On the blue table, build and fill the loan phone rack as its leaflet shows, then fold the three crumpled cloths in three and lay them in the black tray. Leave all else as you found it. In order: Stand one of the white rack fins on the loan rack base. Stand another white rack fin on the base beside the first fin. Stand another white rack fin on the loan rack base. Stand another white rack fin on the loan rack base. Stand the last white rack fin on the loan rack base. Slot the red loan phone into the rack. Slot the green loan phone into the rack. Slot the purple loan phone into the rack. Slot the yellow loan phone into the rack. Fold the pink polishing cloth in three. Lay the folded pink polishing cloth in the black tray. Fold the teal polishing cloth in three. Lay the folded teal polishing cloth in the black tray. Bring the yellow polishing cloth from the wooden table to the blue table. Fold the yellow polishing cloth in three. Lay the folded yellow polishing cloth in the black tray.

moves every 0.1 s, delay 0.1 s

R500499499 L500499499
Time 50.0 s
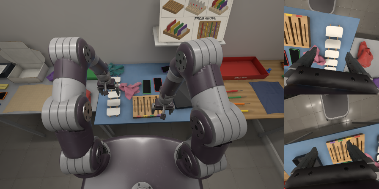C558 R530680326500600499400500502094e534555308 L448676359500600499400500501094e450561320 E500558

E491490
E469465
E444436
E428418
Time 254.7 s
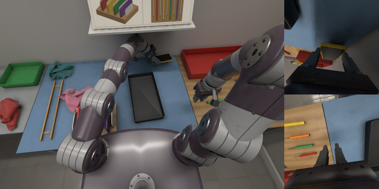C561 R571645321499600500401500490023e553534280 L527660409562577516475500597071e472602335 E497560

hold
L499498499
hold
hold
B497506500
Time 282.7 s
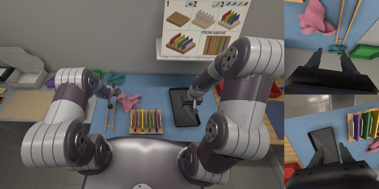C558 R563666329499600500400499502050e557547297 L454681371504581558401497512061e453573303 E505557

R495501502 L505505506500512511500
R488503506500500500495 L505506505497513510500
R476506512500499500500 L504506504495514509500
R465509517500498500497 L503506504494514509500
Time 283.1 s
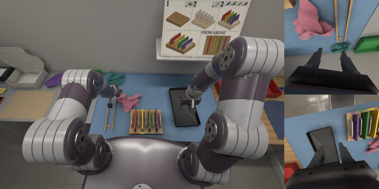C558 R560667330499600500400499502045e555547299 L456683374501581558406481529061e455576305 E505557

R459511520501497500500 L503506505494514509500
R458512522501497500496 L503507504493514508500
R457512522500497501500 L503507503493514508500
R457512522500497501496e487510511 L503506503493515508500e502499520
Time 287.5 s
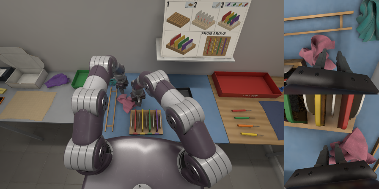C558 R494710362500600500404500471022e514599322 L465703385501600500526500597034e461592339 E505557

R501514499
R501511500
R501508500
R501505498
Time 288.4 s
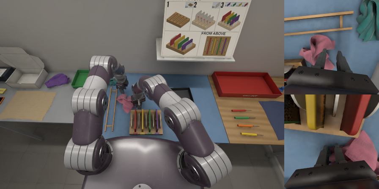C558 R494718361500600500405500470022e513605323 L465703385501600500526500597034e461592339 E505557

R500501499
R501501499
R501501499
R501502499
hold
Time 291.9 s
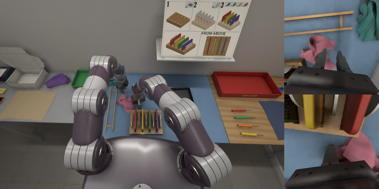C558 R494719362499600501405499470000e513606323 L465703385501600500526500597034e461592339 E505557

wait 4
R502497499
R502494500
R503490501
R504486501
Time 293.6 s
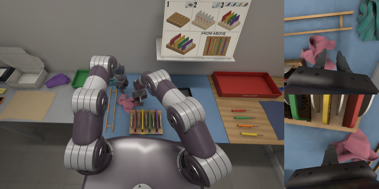C558 R496710363499600500405499470000e516598323 L465703385501600500526500597034e461592339 E505557

R496499499496498508500
R495499499495497512500
R493498499494497515505
R492498499493496516500
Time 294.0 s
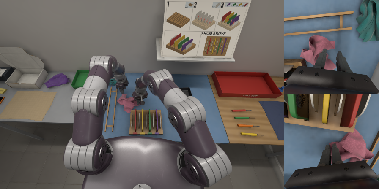C558 R495710363488599495406487467010e519599325 L465703385501600500526500597034e461592339 E505557

R492498499493496517506
R492497499493496517500
R493497499493496517505
R493497499493496516500
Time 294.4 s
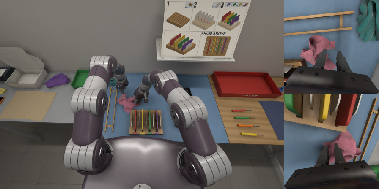C558 R491709363465592484414462465021e525604328 L464703385501600500526500597034e461592339 E505557

R493497499494496515504e511519512
R495498499496497512500e507509514
R499499498498499506500
hold
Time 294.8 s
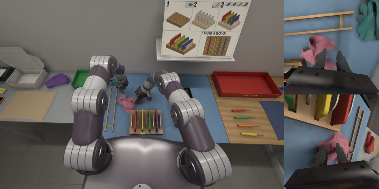C558 R488708363448581474427442465030e529610332 L464702385501600500526500597034e461592338 E505557

R500498499
hold
hold
R498501498500501499500
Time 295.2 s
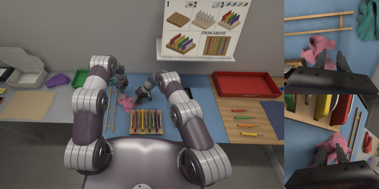C558 R487708363446580474428440465030e530610333 L464702385501600500526500597034e461592339 E505557

R496503497501502499500
R494504496501502499500
R493504495501502498500
R492503495
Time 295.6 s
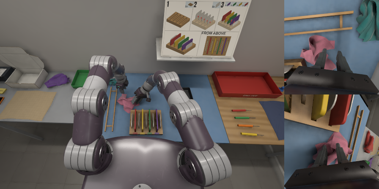C558 R486709362447581475426441466030e528610332 L464702385501600500526500597034e461592338 E505557

R493501496501501500496
R494499496
R495498496500500500492
R497499497
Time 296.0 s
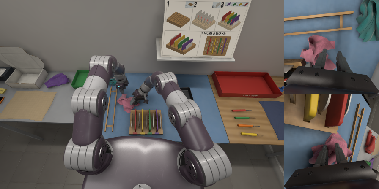C558 R482711361448582477425443467026e526610332 L465702385501600500526500597034e461592338 E505557

R498499498500500500494
hold
R499498499
R499498499500500500488
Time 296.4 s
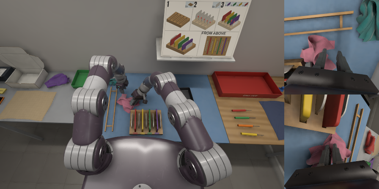C558 R481710360448582476425443467012e525610331 L465702385501600500526500597034e461592338 E505557

hold
R501499498
hold
hold
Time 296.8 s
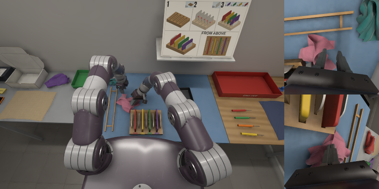C558 R481710360448582476425443467001e524610331 L465702385501600500526500597034e461592338 E505557

R501496500501499498500 L499497499500499500500
R502492501503499496500 L496494500500498500500
R504486502504498493500 L493491500500496500500
R505481503505497490500 L490488500500494500500
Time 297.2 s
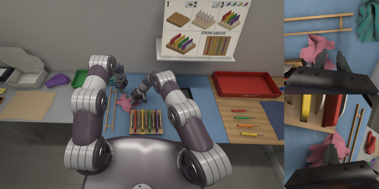C558 R481708360452585478423447465001e524607331 L463701385501600500524500597034e460591338 E505557

R506479503506496489500 L489487500500493501500
R506479504507495490500 L490488501500494501500
R507482506507492491500 L492490501500495500500
R509485508507489492500 L495493500500497500500
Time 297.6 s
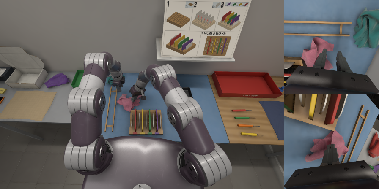C558 R484700363466593484419463455001e521596329 L459696386500600500514500599034e458588338 E505557

R510486508507487494500 L498497499
R510487507508486494500
R510486508508486494500
R510486508508486495500
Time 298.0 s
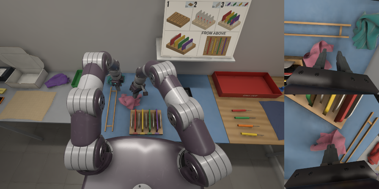C558 R488694367479597489427477436001e519590327 L458695386500600500513500599034e456587337 E505557

R510486509508486495500
R510487509508486494500
R510487509508487494500
R510486508508487494500
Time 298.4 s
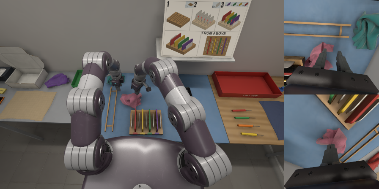C558 R492688371488599497441490420001e519585325 L458695386500600500513500599034e457587337 E505557

R510486509508486494500
R509486509508486495500
R509486509508486495500
R510486508508487494500
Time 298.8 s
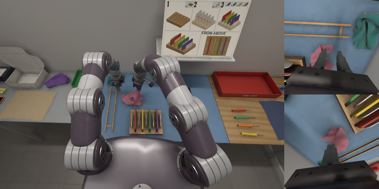C558 R496683376495600507459505409001e519580323 L458695386500600500513500599034e457587337 E505557

R509486509508487494500
R508487508508487495500
R507490506506490496500
R505492504504494497500
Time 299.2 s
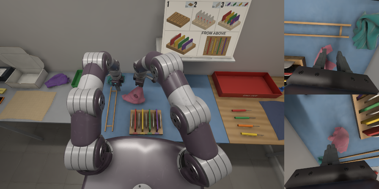C558 R500677380501598518479518404001e520575321 L458695386500600500513500599034e457587337 E505557

R503496501502497499500
hold
hold
hold
R501493498502500500500 L499498497500499498500
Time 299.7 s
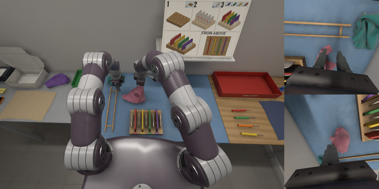C558 R500676380502598521483521404001e520574320 L458695386500600500513500599034e456587337 E505557

R501486497503500500500 L496497495500499495500
R501478495505500499500 L493496492499500491500
R501471494507500499500 L490496491499501489500
R501467494507500499500 L489496490499501487500
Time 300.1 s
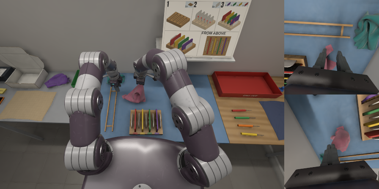C558 R501671380502597525483525405001e520569317 L456694385508600499512500599034e453585337 E505557

R501466493507500499500 L489495489499500487500
R501466493508500500500 L489495490499500487500
R502467494508500500500 L490495490499500487500
R502467494507500499500 L493496492499500490500
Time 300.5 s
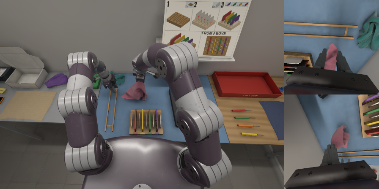C558 R501656377503593536484536408001e522557308 L451693381527596498512499599034e443585336 E505557

R502469494506500499500 L495497495500500494500
R502476495505501499500 L498498497500500497500
R502484496504501500500
R501491498502500500500
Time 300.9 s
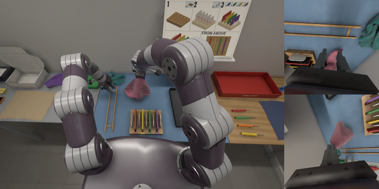C558 R501644376504589545484545412001e525550300 L448692379537593497512498599034e438586335 E505557

hold
R501499499
hold
hold
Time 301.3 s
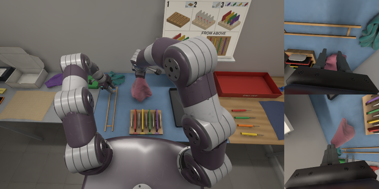C558 R501641375504588547484547413001e525548299 L448692379537593497512499599034e437586335 E505557

hold
hold
L501498498
hold
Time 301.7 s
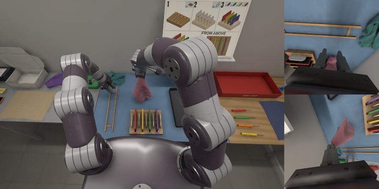C558 R501641375504588547484547413001e525548299 L448692379537593497512499599034e437586335 E505557

hold
hold
hold
hold
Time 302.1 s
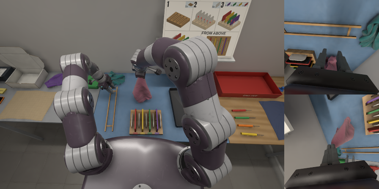C558 R501641375504588547484547413001e525548299 L448692379537593497512499599034e438586335 E505557

hold
hold
hold
hold
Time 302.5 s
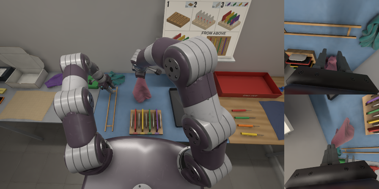C558 R501641375504588547484547413001e525548299 L448692379537593497512499599034e438586335 E505557

hold
hold
hold
hold
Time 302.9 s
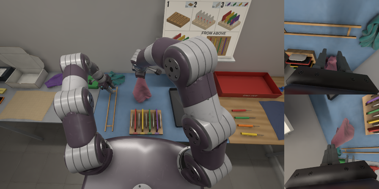C558 R501641375504588547484547413001e525548299 L448692379537593497512499599034e438586335 E505557

hold
hold
hold
hold
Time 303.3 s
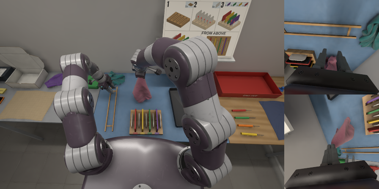C558 R501641375504588547484547413001e525548299 L448692379537593497512499599034e438586335 E505557

hold
hold
hold
hold
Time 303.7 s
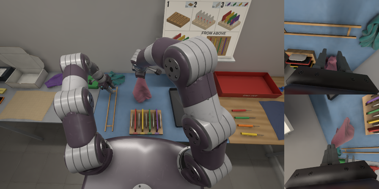C558 R501641375504588547484547413001e525548299 L448692379537593497512499599034e438586335 E505557

hold
hold
hold
R501498499500503502500
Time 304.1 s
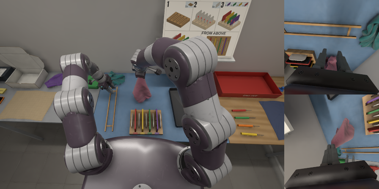C558 R501641375504588547484547413001e525548299 L448692379537593497512499599034e438586335 E505557

R500496500501506504500
R500492501501510506500
R499490502501514507500
R499490503502516508500
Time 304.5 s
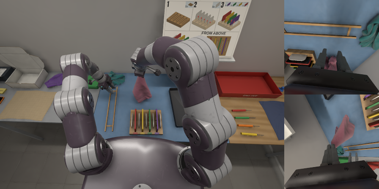C558 R501639376504588547470546416001e525548299 L448692379537593497512499599034e438586335 E505557

R499490503502516509500
R499490503501516509500
R500490503501515509500
R500491502502515509500
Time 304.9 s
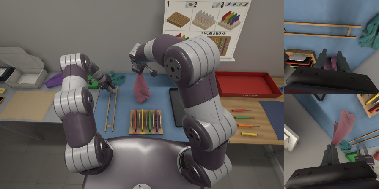C558 R500635378504588548445542428001e525548298 L448692379537593497512499599034e438586335 E505557

R499491502502516509500
R499492502501516509500
R499493503501516509500
R499493503502516509500
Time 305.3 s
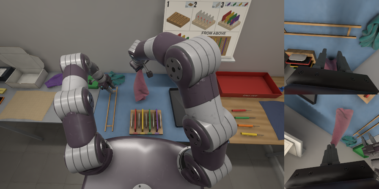C558 R499632379504587549424535445001e526547298 L448692379537593497512499599034e438586335 E505557

R499493503502516509500
R500493502501515509500
R499493502501515509500
R499494503502516509500
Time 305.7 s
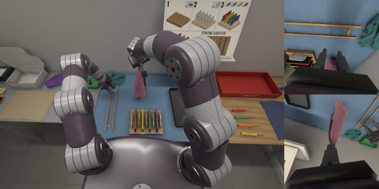C558 R499629381504587550409524466001e525547298 L448692379537593497512499599034e438586335 E505557

R499495503502516509500
R499496503502515510500
R500496502501515510500
R500496502501515509500
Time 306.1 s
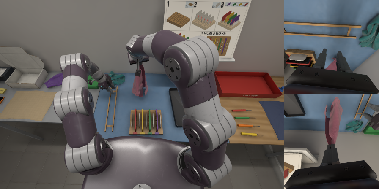C558 R498628383504586551401511489001e525548298 L448692379537593497512499599034e438586335 E505557

R499495503502515509500
R499496503502516510500
R499497502502516510500
R499497502502515509500
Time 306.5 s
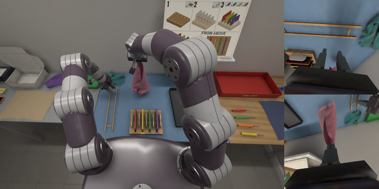C558 R497626385505585552401497514001e525548299 L448692379537593497512499599034e438586335 E505557

R499497503501515510500
R500497503501515510500
R500497503502515510500
R499497502502515510500
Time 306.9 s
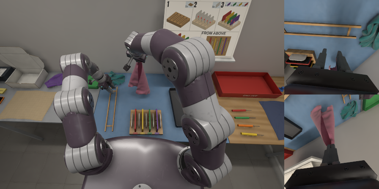C558 R496626387505585553408483536001e524549299 L448692379537593497512499599034e438586335 E505557

R499497502501515510500
R499497502501515510500
R500497503502515510500
R500498503502515510500
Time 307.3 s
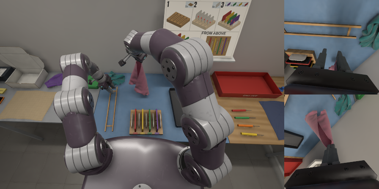C558 R495625388504584554423469555001e524550300 L448692379537593497512499599034e438586335 E505557

R499498502502515510500
R499497502502515510500
R499497503501515510500
R499497503501515510500
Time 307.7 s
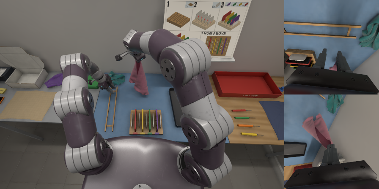C558 R495624390504583555443457570001e523551301 L448692379537593497512499599034e438586335 E505557

R500497503502515510500e497500503
R500496502502515510500
R499496502501515510500
R499496502501515510500
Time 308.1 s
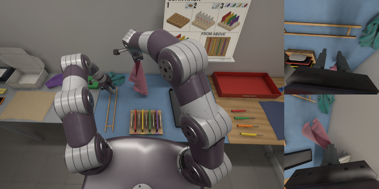C558 R494624392505583556468448579001e523552302 L448693379537593497512499599034e438587335 E505557

R499495503502515511500
R499496502502515511500
R500496502502514510500
R500496502501511507500
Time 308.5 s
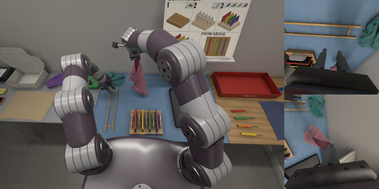C558 R493623393505582557496443582001e522553303 L448693378537593497512499599034e438587335 E505557

R500497501501507504500
R501498499501503502500
hold
hold
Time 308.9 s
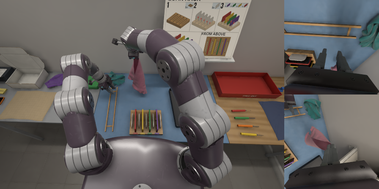C558 R493622394505582557507442581001e522553303 L448693378537593497512499599034e438587335 E505557

R501499499500500500500
hold
hold
hold
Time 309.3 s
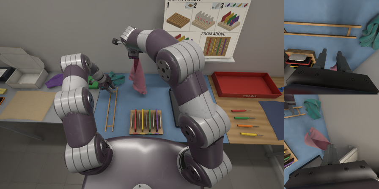C558 R493622394505582557507443582001e522553303 L448693379537593497512499599034e438587335 E505557

hold
hold
hold
hold
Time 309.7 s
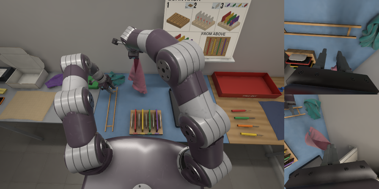C558 R493622394505582557507442582001e522553303 L448693379537593497512499599034e438587335 E505557

hold
hold
hold
hold
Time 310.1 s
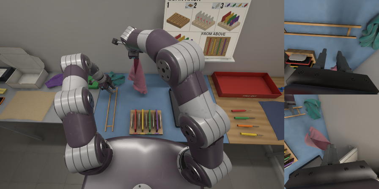C558 R493622394505582557506442582001e522553303 L448693379537593497512499599034e438587335 E505557

hold
hold
hold
hold
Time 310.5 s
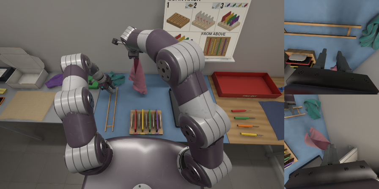C558 R493622394505582557506442582001e522553303 L448693379537593497512499599034e438587335 E505557

hold
hold
hold
hold
